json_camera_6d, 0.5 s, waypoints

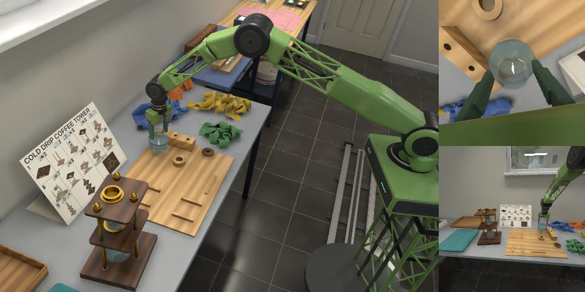R -272 -55 1730, -11 77 62, -66 42 -63, 70. Base. Camera 1189, 10 -77 -63
{"arm": {"position": [-0.272, -0.055, 1.730], "rotation": [0.748, 0.476, -0.464, -0.656, 0.417, -0.629], "gripper": 0.070}, "base": [0.000, 0.000, 0.000]}

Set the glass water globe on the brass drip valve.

{"arm": {"position": [-0.272, -0.055, 1.730], "rotation": [0.747, 0.477, -0.463, -0.656, 0.417, -0.629], "gripper": 0.031}, "base": [0.000, 0.000, 0.000]}
